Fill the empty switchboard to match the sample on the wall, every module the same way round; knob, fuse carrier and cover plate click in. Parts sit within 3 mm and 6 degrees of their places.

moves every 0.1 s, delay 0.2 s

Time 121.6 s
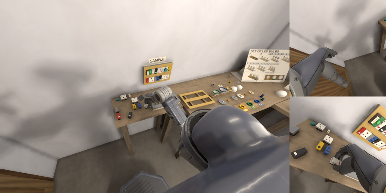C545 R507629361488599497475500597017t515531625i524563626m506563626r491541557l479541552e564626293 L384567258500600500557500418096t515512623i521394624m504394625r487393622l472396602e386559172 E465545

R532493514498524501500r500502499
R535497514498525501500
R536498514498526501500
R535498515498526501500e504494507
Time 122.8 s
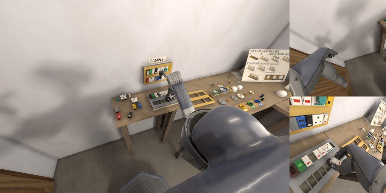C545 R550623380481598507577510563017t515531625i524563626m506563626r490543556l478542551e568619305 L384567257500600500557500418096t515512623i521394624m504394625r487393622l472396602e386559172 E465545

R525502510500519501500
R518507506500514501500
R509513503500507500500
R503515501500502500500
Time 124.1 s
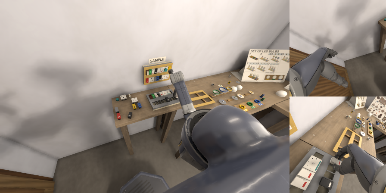C545 R563630387482597514594513532017t515531625i524563626m506563626r490543556l478542551e567618307 L384567257500600500557500418096t515512623i521394624m504394625r487393622l472396602e386559172 E465545

R501501498
R503500497
hold
R502500499499500499500
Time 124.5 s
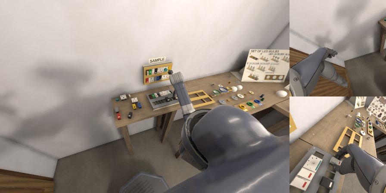C545 R563632386482597514594513531017t515531625i524563626m506563626r490543556l478542551e567619306 L384567257500600500557500418096t515512623i521394624m504394625r487393622l472396602e386559172 E465545

R500501500499500495500
R498502500499500492500
R496503500498500491500
R496502500498500491500
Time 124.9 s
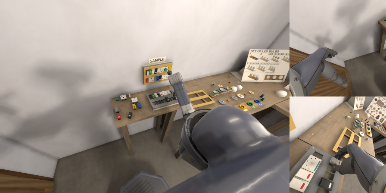C545 R563632386487598513595508531017t515531625i524563626m506563626r490543556l478542551e567618306 L384567257500600500557500418096t515512623i521394624m504394625r487393622l472396602e386559172 E465545

R498501500
hold
R500499499500500500500
hold
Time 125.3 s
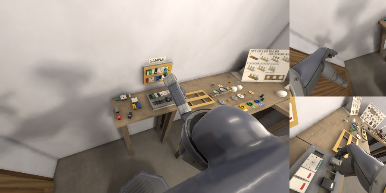C545 R563633387497599511595500531017t515531625i524563626m506563626r490543556l478542551e566618308 L384567257500600500557500418096t515512623i521394624m504394625r487393622l472396602e386559172 E465545

R500500500t502514496i499493498m500493497
R500503500t501505499i500498499m500497499
R500505499t500499500i500501500m500501500
Rt500498500i500502500m500502500
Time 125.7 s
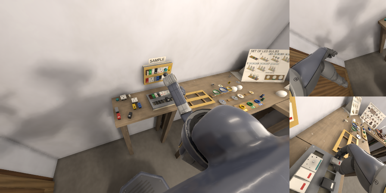C545 R563633387497599511595500531017t515531625i524563626m506564626r490543556l478542551e566618308 L384567257500600500557500418096t515512623i521394624m504394625r487393622l472396602e386559172 E465545

Rt500497500i500503500m500504500
Rt500496500i500504500m500505500
Rt500495499i500504500m500506500r500498504l500499502
Rt500497500m500506501r500499503l501498506
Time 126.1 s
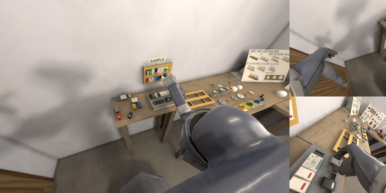C545 R563634387497599511595499531023t515528625i524566625m506565625r490543556l478542551e566618307 L384567257500600500557500418096t515512623i521394624m504394625r487393622l472396602e386559172 E465545

Ri499501500r500498507
R501493499t500492500i499508500m500513501l500499502e504496504
R500485500t500489500i500511500m499518500r500500504l500500502
R491480500501500500500m500511500r500500502l500500502
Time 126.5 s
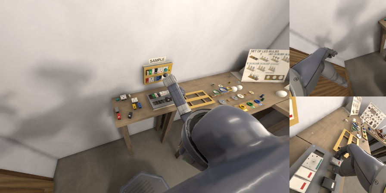C545 R562634386497599511595500531031t515524625i524569626m506570625r490541561l479540557e566618307 L384567257500600500557500418096t515512623i521394624m504394625r487393622l472396602e386559172 E465545

R479481500502500501500i500505500m500502500r500500502l501499502
R466488501502499501500m500496500l500500502
R456496501502499501500r500500502
R452499501503499501500l500500501
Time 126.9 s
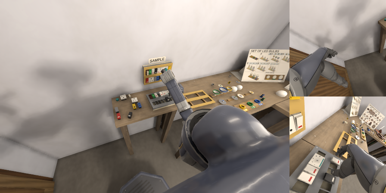C545 R556626387496599513595500531053t515514625i524580626m506583626r490541565l479539558e565615312 L384567257500600500557500418096t515512623i521394624m504394625r487393622l472396602e386559172 E465545

R452500501504499501500e472502510
R452501501504499501500e461507505
R451501500503499502500e456507503
R451501500503499502500e461503504
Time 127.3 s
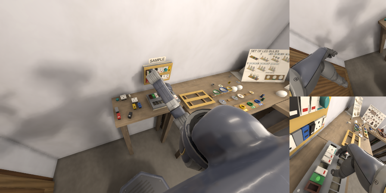C545 R534626388495598518594499533052t515513625i524580626m506580625r490541566l479539560e555615317 L384567257500600500557500418096t515512623i521394624m504394625r487393622l472396602e386559172 E465545

R452501501503499501500e467498505
R452501502503499501500e471493507
R452500502504499501500e473491508
R452501501504499502500e473490508
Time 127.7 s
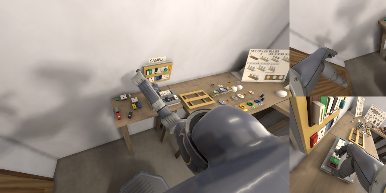C545 R512627389493597522594500534052t515513625i524580626m506580625r490541566l479539560e538617319 L384567257500600500557500418096t515512623i521394624m504394625r487393622l472396602e387559172 E465545

R452501501503499502500
R452500501503499502500
R452500501503499502500
R452501501503499502500
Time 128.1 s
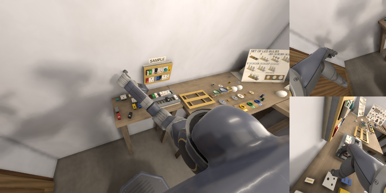C545 R490627390491596527594499535052t515513625i524580626m506580625r490541566l479539560e526613322 L384567257500600500557500418096t515512623i521394624m504394625r487393622l472396602e387559171 E465545

R453501501503499501500
R457501501503499501500
R463501501503499502500
R472504500
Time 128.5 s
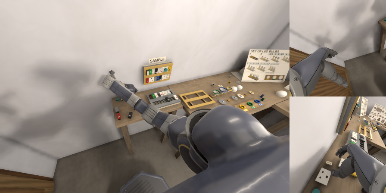C545 R468628391489594531593499536052t515513625i524580626m506580625r490541566l479539560e512606323 L384567257500600500557500418096t515512623i521394624m504394625r487393622l472396602e387559171 E465545

R481509500501499501500
R490510500
R498509500501500501500
R501505500
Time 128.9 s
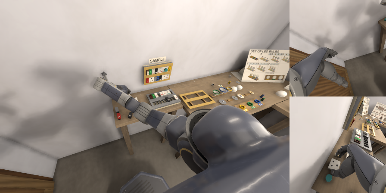C545 R457631391487594533593500537052t515513625i524580626m506580625r490541566l479539560e502600322 L385567257500600500557500418096t515512623i521394624m504394625r487393622l472396602e387559171 E465545

R502502500
hold
hold
hold
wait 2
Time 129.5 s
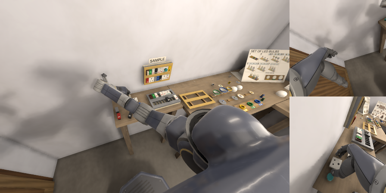C545 R456633391487593534593500537052t515513625i524580626m506580625r490541566l479539560e502600321 L384567257500600500557500418096t515512623i521394624m504394625r487393622l472396602e387559171 E465545

R503500500
hold
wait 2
R503500499
R506501499
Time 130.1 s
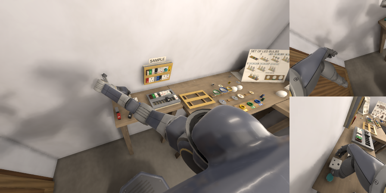C545 R457633391487593534593500537052t515513625i524580626m506580625r490541566l479539560e502601321 L384567257500600500557500418096t515512623i521394624m504394625r487393622l472396602e387559171 E465545

R506504500500501500500
R504506500
R502509499
R501512499
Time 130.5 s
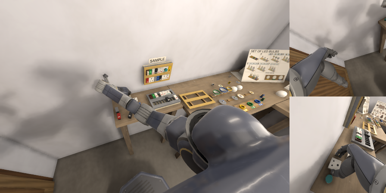C545 R458635391487593534593500536052t515513625i524580626m506580625r490541566l479539560e503602321 L384567257500600500557500418096t515512623i521394624m504394625r487393622l472396602e387559171 E465545

R501509499
R501505500
hold
hold
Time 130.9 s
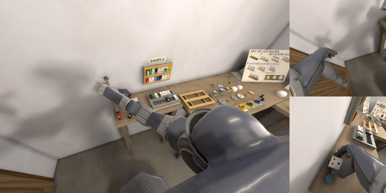C545 R458639391487593534593500536052t515513625i524580626m506580625r490541566l479539560e503603320 L384567257500600500557500418096t515512623i521394624m504394625r487393622l472396602e387559171 E465545

hold
Rt500505500i500495500m500495500
hold
Rt500505500i500495500m500495500
Rt500505500i500494500m500495500
Rt500500499i500494500m500495500
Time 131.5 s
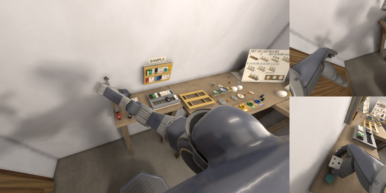C545 R458639391487593534593500536046t515516625i524577626m506577625r490541566l479539560e503603320 L384567257500600500557500418096t515512623i521394624m504394625r487393622l472396602e387559171 E465545

Rt500504499i500498499m500499499
Rt501512498i500497499m500497499r500500497l500500498
Rt502520496i499495498m500495498l501500497
Ri499492499m500493498
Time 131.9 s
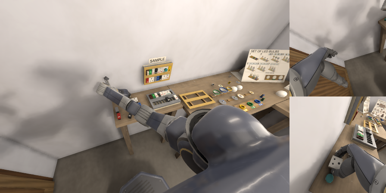C545 R458639391487593534593500536043t515516624i524573626m506573625r490541566l479539560e503603320 L384567257500600500557500418096t515512623i521394624m504394625r487393622l472396602e387559171 E465545

Rt501518497i499490499m500491498r500500497l501501497
Rt501517497
Ri499490498r500500497l500500498
Rr500500497l500500498
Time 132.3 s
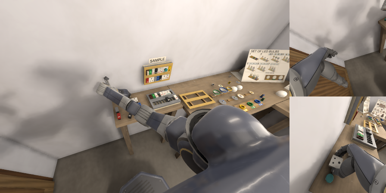C545 R458639391487593534593500536040t515519624i524575626m506575625r490541563l479539557e503603320 L384567257500600500557500418096t515512623i521394624m504394625r487393622l472396602e387559171 E465545

R502494499
R502485499r500500497l500501498
R502477500500499500500e501492507
R502472500e501491508
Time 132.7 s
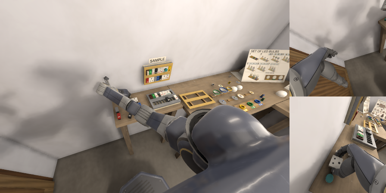C545 R458638391487593534593500536040t515519624i524574625m506574625r491541559l479540554e503603320 L384567257500600500557500418096t515512623i521394624m504394625r487393622l472396602e387559171 E465545

R506474499499494500500r499501498l500501498e509499506
R513480498499485501500
R520487496499478501500
R523494495499475500500r500502499
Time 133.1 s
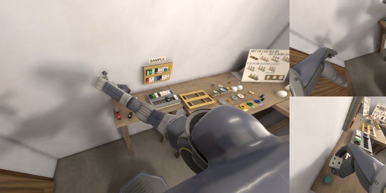C545 R459629391486593533592500538040t515519624i524574625m506574625r491541558l479540553e505601323 L385567257500600500557500418096t515512623i521394624m504394625r487393622l472396602e387559171 E465545

R524498496499473500500
R523499496499473500500
R523498496499473500500
R522498496499472500500e535514490
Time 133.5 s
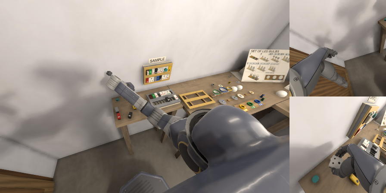C545 R468624389474594523570502571040t515519624i524574625m506574625r490543556l478541551e522612321 L384567257500600500557500418096t515512623i521394624m504394625r487393622l472396602e387559171 E465545

R523499496498472500500e532511490
R523499496498473500500e527508490
R522498496499473500500e524506491
R522499496499473500500e522504494
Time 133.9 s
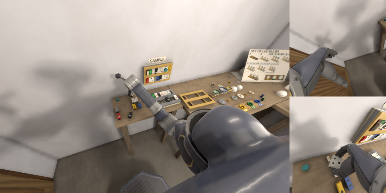C545 R476624387468594511540503592040t515519624i524574625m506574625r490543556l478541551e537618317 L384567257500600500557500418096t515512623i521394624m504394625r487393622l472396602e387559172 E465545

R522499496499472499500
R522499496499472499500
R522498496499473499500
R521498496499473499500
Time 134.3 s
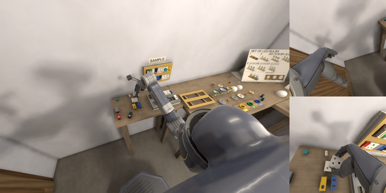C545 R486623384468594493493505600040t515519624i524574625m506574625r490543556l478541551e547620314 L384567257500600500557500418096t515512623i521394624m504394625r487393622l472396602e387559172 E465545

R521498496499472499500
R521499495499472499500
R521499495500472499500
R520498495500473499500
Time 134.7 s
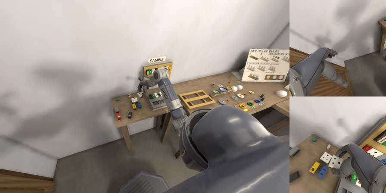C545 R496623382475595479453507588040t515519624i524574625m506574625r490543556l478541551e553617315 L384567257500600500557500418096t515512623i521394624m504394625r487393622l472396602e386559172 E465545

R520498495500473499500
R520499495500472498500
R521499495500472498500e509481514
R521499494500473499500e508481513
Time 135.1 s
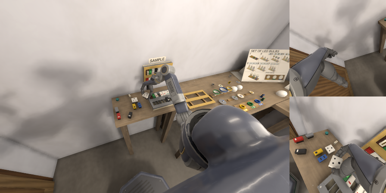C545 R504623380486595471425508565040t515519624i524574625m506574625r490543556l478541551e557612320 L384567257500600500557500418096t515512623i521394624m504394625r487393622l472396602e386559172 E465545

R520498494500473499500e507481512
R519498494500472499500e511477513
R520498494501473499500e516474512
R520499494501474499500e516474510
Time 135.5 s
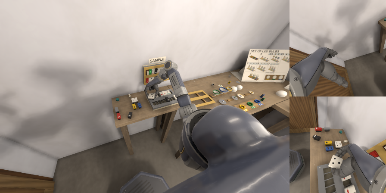C545 R515623378503595468403510523040t515519624i524574625m506574625r490543556l478541551e561604325 L384567257500600500557500418096t515512623i521394624m504394625r487393622l472396602e386559171 E465545

R518500494501476499500e512476508
R516501495501480499500e511478506
R511506496501485499500e509483504
R506513497500491500500e506491501
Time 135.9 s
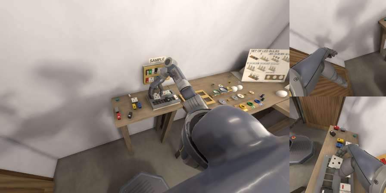C545 R524622375516595473402512483040t515519624i524574625m506574625r490543556l478541551e567593330 L384567257500600500557500418096t515512623i521394624m504394625r487393622l472396602e386559171 E465545

R503515498500496500500e504496500
R502513499e502499500
R501508499e501500500
R500503499
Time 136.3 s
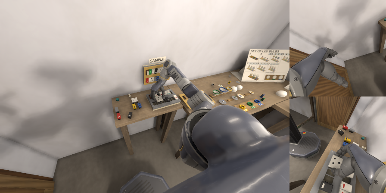C545 R527627375521595477406513468040t515519624i524574625m506574625r490543556l478541551e571588330 L384567257500600500557500418096t515512623i521394624m504394625r487393622l472396602e386559171 E465545

hold
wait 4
R499499499
hold
hold
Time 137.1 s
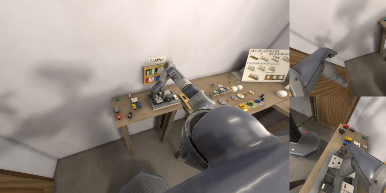C545 R527629375521595477406513468040t515519624i524574625m506574625r490543556l478541551e571588330 L384567257500600500557500418096t515512623i521394624m504394625r487393622l472396602e386559171 E465545

hold
R500501500
R500503500
R500504500500501500500
R501503499
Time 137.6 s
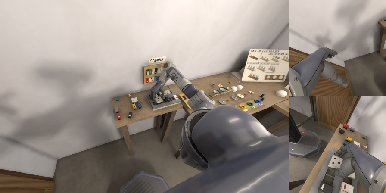C545 R527630375521595477406513468040t515519624i524574625m506574625r490543556l478541551e571588330 L384567257500600500557500418096t515512623i521394624m504394625r487393622l472396602e386559171 E465545

R501501497
R501500496
R500500497
R499500498499500501500
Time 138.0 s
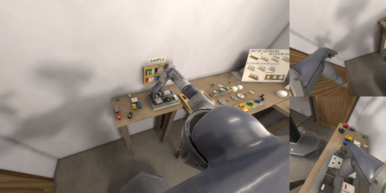C545 R527631375520595477406513469040t515519624i524574625m506574625r490543556l478541551e571589330 L384567257500600500557500418096t515512623i521394624m504394625r487393622l472396602e386559171 E465545

R499501500496500503500
R501502501494500506500
R503503502493500506500
R503503502494500505500
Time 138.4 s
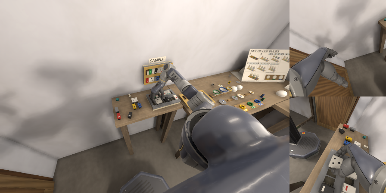C545 R527632374519595474406510469040t515519624i524574625m506574625r490543556l478541551e570590330 L384567257500600500557500418096t515512623i521394624m504394625r487393622l472396602e386559171 E465545

R502502501497500503500
R501500500
hold
R500499499500500500500
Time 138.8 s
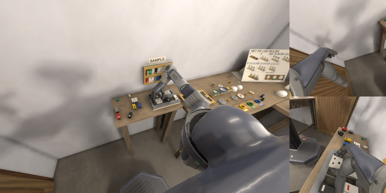C545 R527633375512593466405500468040t515519624i524574625m506574625r490543556l478541551e567589332 L384567257500600500557500418096t515512623i521394624m504394625r487393622l472396602e386559171 E465545

Rt502513498i500494499m500493498
R500501499t501505500i500498500m500498500
R501502499t500499500i500501500m500501500
R501502499t499498500i500502500m500502500
Rt500497500i500503500m500503500
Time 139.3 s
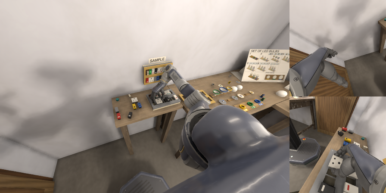C545 R527633375511593466405500468041t515518624i524574625m506574625r490543556l478541551e567589332 L384567257500600500557500418096t515512623i521394624m504394625r487393622l472396602e386559171 E465545

Rt500496500i500504500m500504500
Ri500504500m500504500r500498504l500500503
Rr500499504l500499503
R500499499t500500499r500498507l501498506
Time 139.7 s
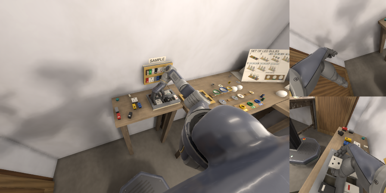C545 R527634375511593466405500468046t515516625i524576625m506577626r490543556l478541551e567589332 L384567257500600500557500418096t515512623i521394624m504394625r487393622l472396602e386559171 E465545

R500492499t500501500l500499504
R500483499r500500504l500500503
R492481495501505500500r500500502l500500502
R480483490503513501500r500500502e514510488
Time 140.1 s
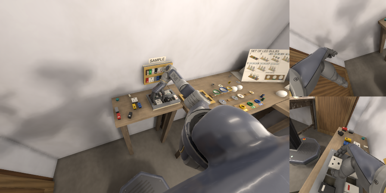C545 R527634375511593466405500468052t515513624i524580625m506580626r490541561l478540555e567589332 L384567257500600500557500418096t515512623i521394624m504394625r487393622l472396602e386559171 E465545

R471489486505520501500e517519480
R465496482505524501500r500500502l501500501e514527475
R462500481506526501500e509529475
R461500481506526500500e505527476
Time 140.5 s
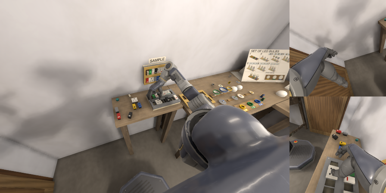C545 R519626372505595469401501486051t515514625i524580625m506580626r490541565l478539558e572593327 L384567257500600500557500418096t515512623i521394624m504394625r487393622l472396602e386559171 E465545

R460500481506526499500l500500501e501524479
R460500481506527499500e497520483
R460500480505526498500
R460500480505526498500
